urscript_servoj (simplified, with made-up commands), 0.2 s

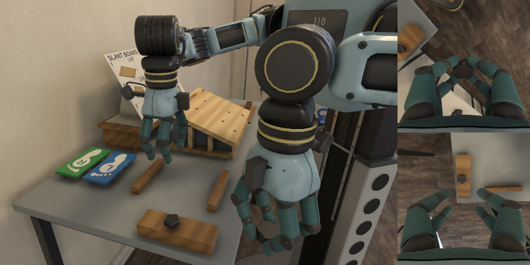R joints 76 1 -73 75 -107 102 15, 467 63 243, -1 0 -100, -58 -82 1, 44, tips 19 -30 131, 19 30 131, -19 30 131, -19 -30 131. L joints 85 84 -86 128 -91 89 151, 370 318 236, 0 -1 -100, -30 95 0, 13, tips 19 14 129, 19 -15 130, -19 -14 130, -19 15 130. Torso joints 737. Base. Camera 528 538 499, -24 -87 -42, -96 27 0
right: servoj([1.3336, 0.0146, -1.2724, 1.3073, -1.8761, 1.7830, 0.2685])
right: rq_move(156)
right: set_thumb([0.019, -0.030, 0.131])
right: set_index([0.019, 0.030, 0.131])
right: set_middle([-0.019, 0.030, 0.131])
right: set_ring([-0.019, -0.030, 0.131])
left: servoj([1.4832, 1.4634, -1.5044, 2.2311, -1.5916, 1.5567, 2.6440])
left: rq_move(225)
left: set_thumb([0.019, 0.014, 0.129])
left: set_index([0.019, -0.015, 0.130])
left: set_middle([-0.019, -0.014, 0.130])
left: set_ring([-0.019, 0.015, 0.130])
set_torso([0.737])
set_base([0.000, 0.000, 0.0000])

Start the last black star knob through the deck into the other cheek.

right: servoj([1.3323, 0.0187, -1.2713, 1.3099, -1.8758, 1.7816, 0.2670])
right: rq_move(154)
right: set_ring([-0.019, -0.031, 0.131])
left: servoj([1.4839, 1.4580, -1.5043, 2.2299, -1.5922, 1.5595, 2.6480])
left: rq_move(255)
left: set_thumb([0.018, 0.002, 0.124])
left: set_index([0.019, 0.006, 0.120])
left: set_middle([-0.019, 0.005, 0.121])
left: set_ring([-0.019, -0.007, 0.120])
set_base([0.001, 0.003, 0.0259])
